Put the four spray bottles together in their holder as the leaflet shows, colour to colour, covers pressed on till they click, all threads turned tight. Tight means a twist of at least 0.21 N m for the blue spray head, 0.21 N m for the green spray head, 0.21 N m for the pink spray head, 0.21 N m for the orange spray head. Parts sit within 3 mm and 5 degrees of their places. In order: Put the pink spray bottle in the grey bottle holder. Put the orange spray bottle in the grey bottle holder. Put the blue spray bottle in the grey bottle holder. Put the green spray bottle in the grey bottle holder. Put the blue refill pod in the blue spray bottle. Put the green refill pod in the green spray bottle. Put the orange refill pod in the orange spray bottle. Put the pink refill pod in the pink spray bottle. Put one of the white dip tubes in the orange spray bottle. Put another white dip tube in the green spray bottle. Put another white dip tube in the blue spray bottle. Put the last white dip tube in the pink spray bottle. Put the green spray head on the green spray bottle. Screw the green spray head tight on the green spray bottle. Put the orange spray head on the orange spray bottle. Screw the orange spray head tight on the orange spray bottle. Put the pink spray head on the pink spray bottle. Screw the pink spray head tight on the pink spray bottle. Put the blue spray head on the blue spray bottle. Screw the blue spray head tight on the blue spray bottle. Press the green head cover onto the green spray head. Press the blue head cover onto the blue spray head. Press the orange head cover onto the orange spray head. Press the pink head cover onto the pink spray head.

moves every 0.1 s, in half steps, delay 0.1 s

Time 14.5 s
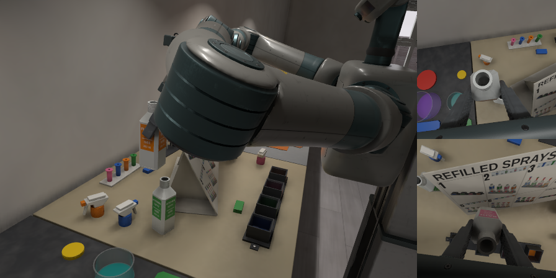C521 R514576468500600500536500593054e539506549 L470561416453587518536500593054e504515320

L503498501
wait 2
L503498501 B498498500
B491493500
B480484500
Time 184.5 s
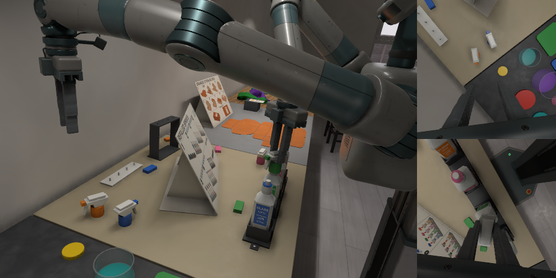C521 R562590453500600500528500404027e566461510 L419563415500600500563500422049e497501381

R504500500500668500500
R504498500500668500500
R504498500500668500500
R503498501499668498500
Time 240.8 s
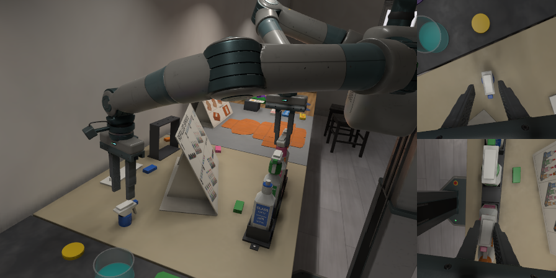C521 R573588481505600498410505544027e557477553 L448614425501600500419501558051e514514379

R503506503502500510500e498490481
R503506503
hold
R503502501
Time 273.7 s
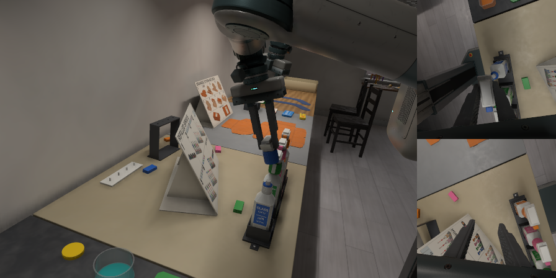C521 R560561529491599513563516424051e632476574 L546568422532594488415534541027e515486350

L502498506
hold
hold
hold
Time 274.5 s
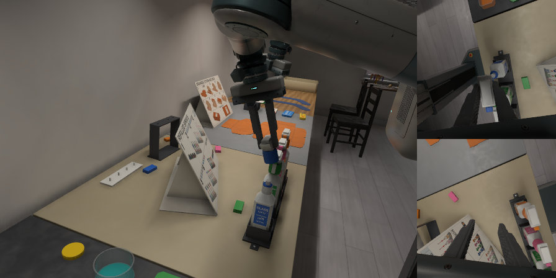C521 R560562531491599512563515424051e632476574 L546568424532594487415534541027e515486350

hold
hold
hold
L501520497
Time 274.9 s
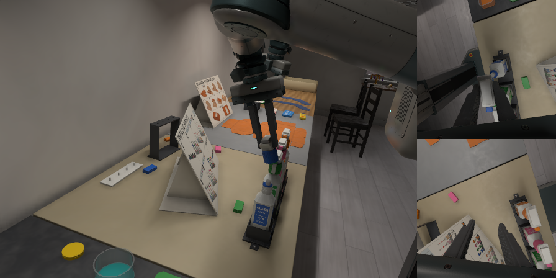C521 R560562531491599512563515424051e632476574 L546568424532594487415534541027e515486350

L500542500
L498558501
L498556501
L499540498
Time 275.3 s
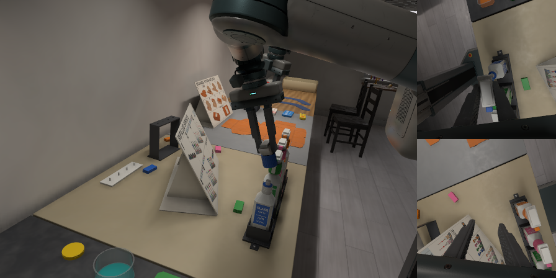C521 R560562531491599512563515424051e632476574 L546574424532594487415534541027e514490351

L501522497
hold
hold
hold
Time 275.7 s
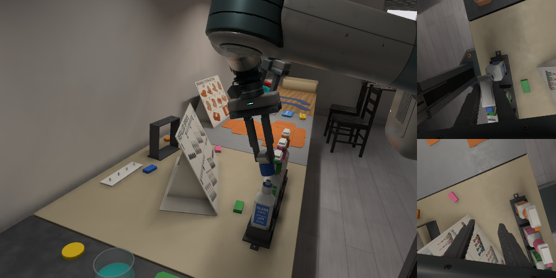C521 R560562531491599512563515424051e632476574 L545578424532594487415534541027e514492351

hold
L504510498
L506520498
L506530498
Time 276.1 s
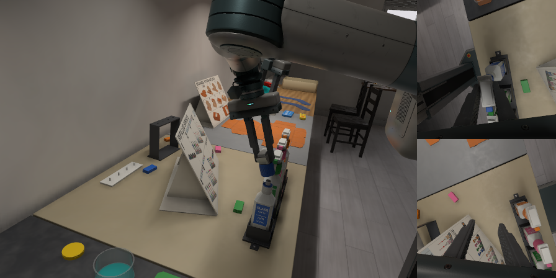C521 R560562531491599512563515424051e632476574 L546579424532594487415534541027e513493352

L504532498
L501530497
L501526497
L501520497
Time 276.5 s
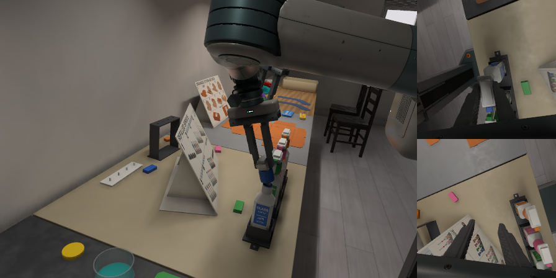C521 R560562531491599512563515424051e632476574 L546584424532594487415534541027e513496352

L504514498e499506507
L506508498e499502503
L507504497e500498504
L508502494503502501500
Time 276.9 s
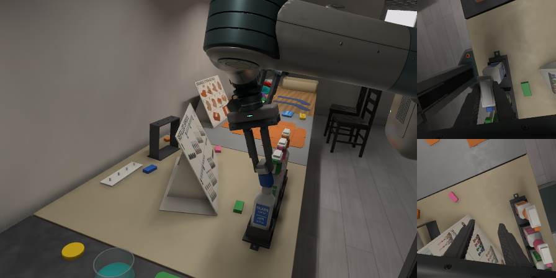C521 R560562531491599512563515424051e632476574 L546586424532594487415534541027e513497353

L508500494502502506500
L510500493505500511500
L511500495507500517500
L513500494509500522500
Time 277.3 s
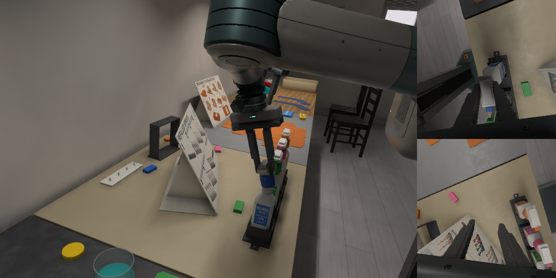C521 R560562531491599512563515424051e632476574 L547587424528596489414530542027e513495352

L513500494511500526500
L513500494512500528500
L513502494513500529500
L508504494512500528500
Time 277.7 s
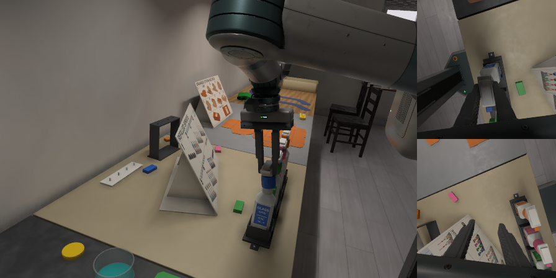C521 R560562531491599512563515424051e632476574 L549587423514599495411514543027e514493351

L507504497510500524500
L506504498508500518500
L504504498506500513500
L503506497
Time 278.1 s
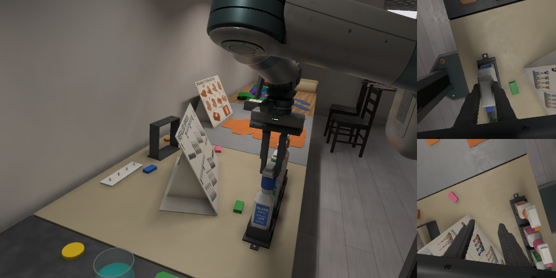C521 R560562531491599512563515424051e632476574 L550588423502600500410502544027e514492351

L501506497
L501504497499500503500e499498507
Le499496509
hold
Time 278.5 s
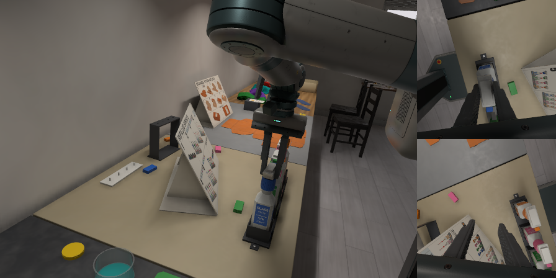C521 R560562531491599512563515424051e632476574 L550589423501600500410501544027e514492352

hold
hold
hold
L501502497501526502500
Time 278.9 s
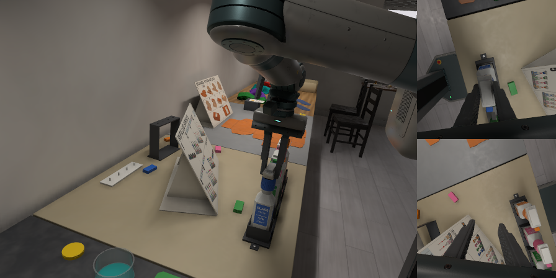C521 R560562531491599512563515424051e632476574 L550589423501600500410501544027e514491352

L501502497501556502500
L501502497501596502500e501494506
L499502498501624502500
L499502498501642502500e502486510
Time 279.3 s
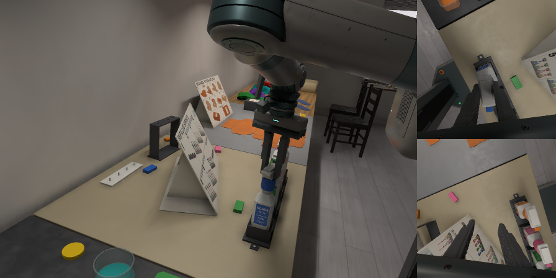C521 R560562531490599512563515424051e632476574 L550589423501600500433500574027e514491352

L499502498501648502500
L501502497501652502500
L501502497501650502500e502490504
L501502497501634502500
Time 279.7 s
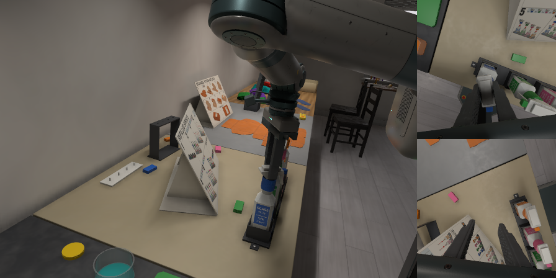C521 R560562531491599512563515424051e632476574 L550589423501600500505500600027e514489353

L499502498501610502535
L501502497500574500500
hold
L501500497500518500500
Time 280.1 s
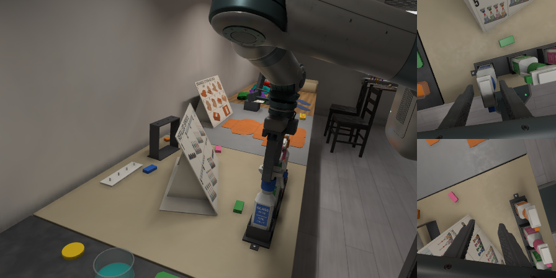C521 R560562531491599512563515424051e632476574 L550589423501600500550500586062e514488353

L502498499501502502540
L502498499501474502540
L502498499500440500519e499502498
L501498497500402500500
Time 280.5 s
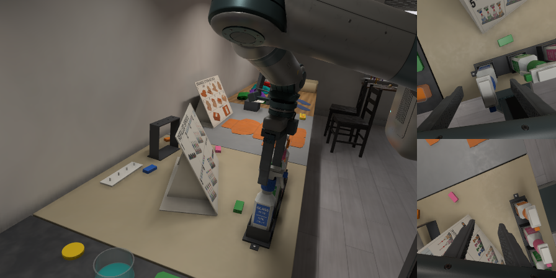C521 R560562531491599512563515424051e632476574 L550589423500600500543500590103e514489353

L501498497500372500500e499506498
L501500497500354500500
L503500497500346500500e498512494
L503500497500344500500
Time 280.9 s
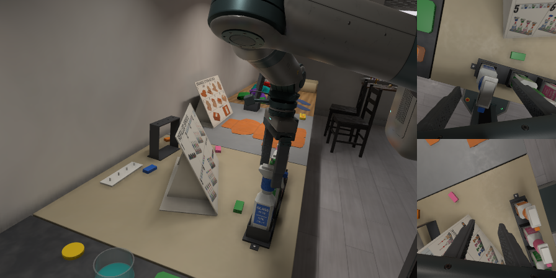C521 R560562531491599512563515424051e632476574 L550589423500600500474500597110e514490353

L501498497500342500500e498512496
L502498499500342500500
L502498499500342500500e498512496
L502500499500342500500
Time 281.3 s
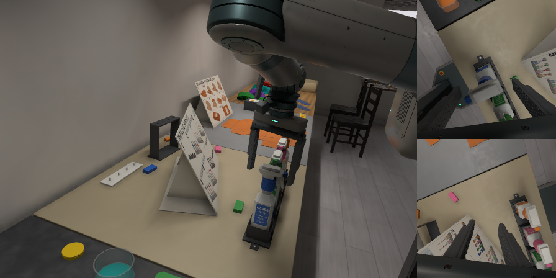C521 R560562531490599512563515424051e632476574 L550589423500600500411500546110e513492352

L501500497500342500500
L501500497500342500500e498514496
L503500497501342502500
L503498497501352502475
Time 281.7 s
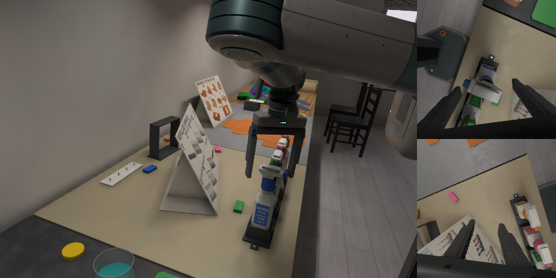C521 R560562531490599512563515424051e632476574 L549589423500600500406500465110e513494351

L504498498500370500500e500512500
L502498499500400500460
L502498499500438500460
L501498497500468500460
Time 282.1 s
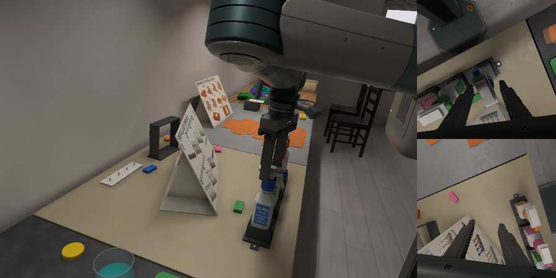C521 R560562531491599512563515424051e632476574 L550589423500600500443500418045e513495351

L501500497500488500460
L501500497500496500490
L501500497500500500490
L501500497500514500490
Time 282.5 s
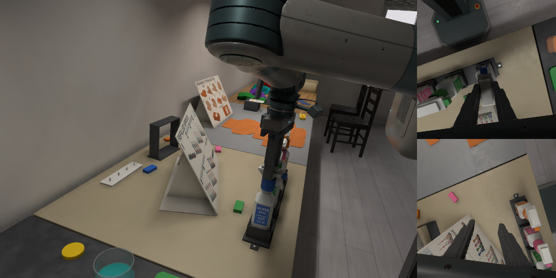C521 R560562531491599512563515424051e632476574 L550589423500600500447500415027e513496351

L501500497500540500500
L501500497501576502500e501492502
L502500499501610502500
L501500497501636502500
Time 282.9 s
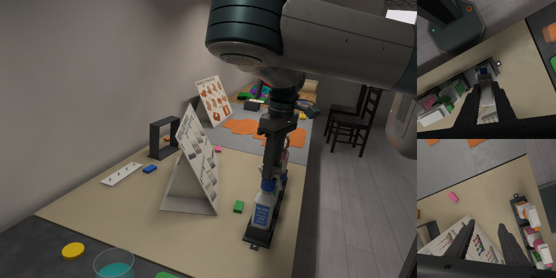C521 R560562531491599512563515424051e632476574 L550589423500600500424500435027e513495351

L501500497500650500500e501488508
L501500497500656500500
L501500497500658500500e502484510
L501500497500658500500
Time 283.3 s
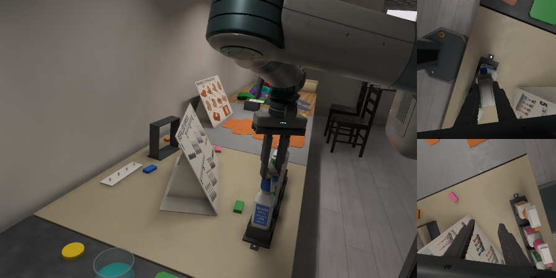C521 R560562531491599512563515424051e632476574 L550589423500600500400500509027e513493352

L501500497500658500500e502486506
L501500497500658500500
L501500497500658500500e502486510
L501500497501658502500
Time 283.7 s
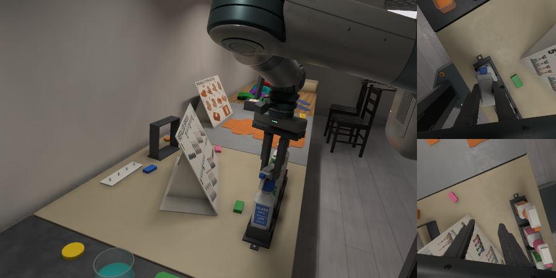C521 R560562531491599512563515424051e632476574 L550589423501600500440500580027e514491352

L501500497501658502500
L501500497499658503500e501486513
L501500497499644503500
L501500497499622503500
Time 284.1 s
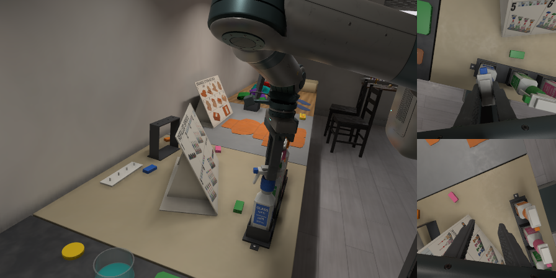C521 R560562531491599512563515424051e632476574 L550589423500600501518499598027e514489353

L501500497498584501500
L500500496498548501500
hold
hold
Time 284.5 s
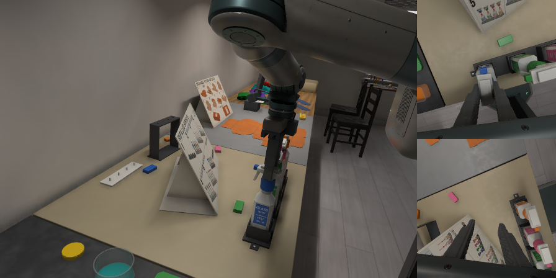C521 R560562531491599512563515424051e632476574 L550590423501600500552499586027e514488353

hold
hold
L501500497498502501535
hold
hold
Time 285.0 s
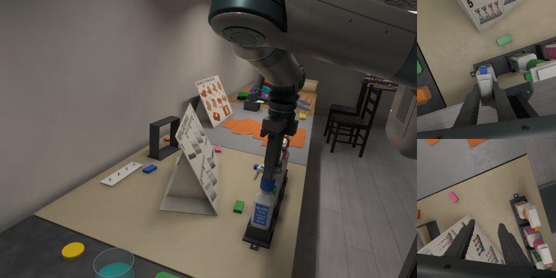C521 R560562531491599512563515424051e632476574 L550590423501600500553499585053e514489353

hold
L504498498500498500540
L503498497500476500540e501498497
L503498497500446500519
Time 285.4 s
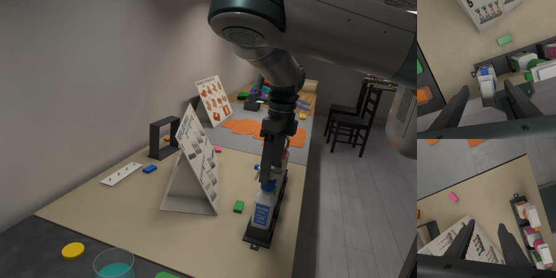C521 R560562531491599512563515424051e632476574 L550590423500600500553500585102e514488354

L501498497500408500500
L502498499501378502500e498508494
L502498499501358502500
L502498499500348500500e498510494
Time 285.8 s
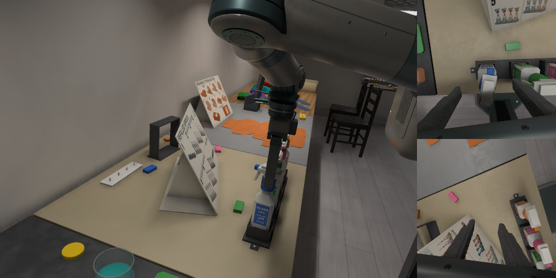C521 R560562531491599512563515424051e632476574 L550590423500600500508500600110e514489353

L501498497500344500500
L501498497500342500500e498514494
L501500497500342500500
L501500497500342500500e498514494
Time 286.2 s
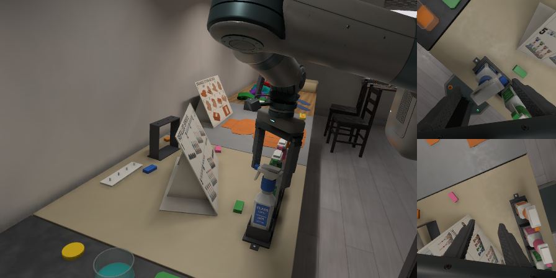C521 R560562531491599512563515424051e632476574 L550589423500600500433500574110e514491353

L501500497500342500500
L501498497500342500500e499512494
L502498499500342500500
L504498498500342500500e499514498
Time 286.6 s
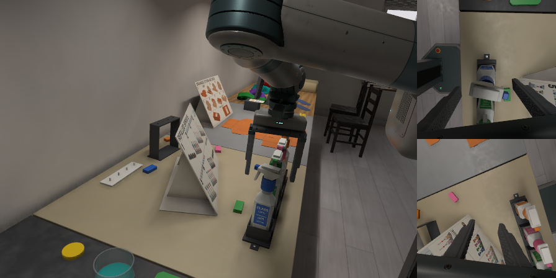C521 R560562531491599512563515424051e632476574 L549590423500600500400500499110e513494352

L504498498500348500475
L502500499501366502500
L501500497501392502460e499510498
L501500497501430502460
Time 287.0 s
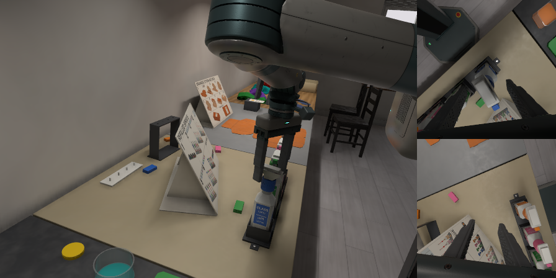C521 R560562531491599512563515424051e632476574 L550590423500600500429500429071e513496351

L501498497500462500460
L502498499500486500460
L502498499500496500490
L502498499500500500490
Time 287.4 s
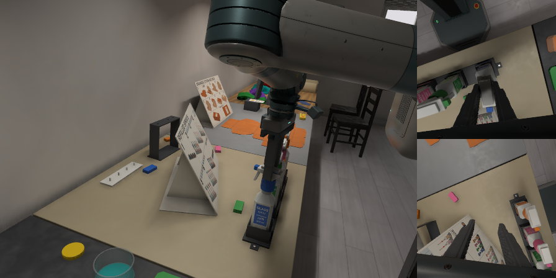C521 R560562531491599512563515424051e632476574 L550590423500600500447500415027e513496351

L501498497500508500490
L501498497500534500500
L501498497500568500500
L501498497500604500500e502490504
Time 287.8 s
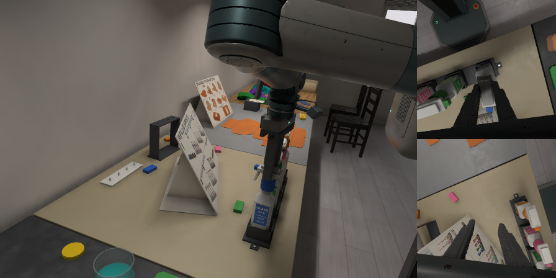C521 R560562531491599512563515424051e632476574 L550590423500600500440500420027e513496351

L503498497500632500500
L503498497500648500500e502484506
L503498497500654500500
L503500497498658501500e500484511
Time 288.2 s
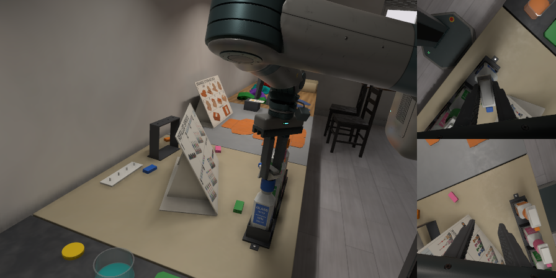C521 R560562531491599512563515424051e632476574 L550590423500600501403500474027e513494351

L503500497498658501500
L503500497498658501500e500484511
L501500497498658501500
L501498497498658501500e501484508
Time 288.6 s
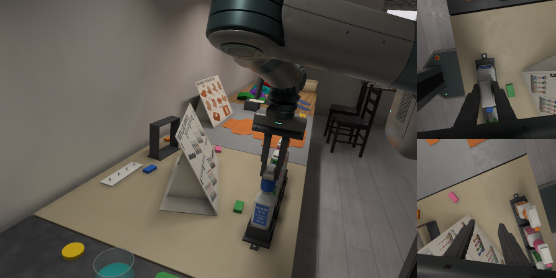C521 R560562531490599512563515424051e632476574 L550590423500600501416500554027e513492352

L500498496498658501500
L500498496498658501500e502482510
L500498496498658501500
L500498496498648501500e502482514
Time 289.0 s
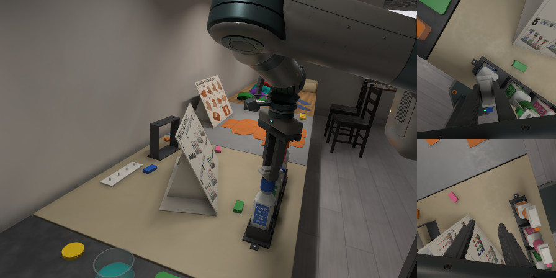C521 R560562531491599512563515424051e632476574 L550590423501600501484499599027e514490352

L501498497499628503535
L501498497499594503500
hold
L503500497498526501500
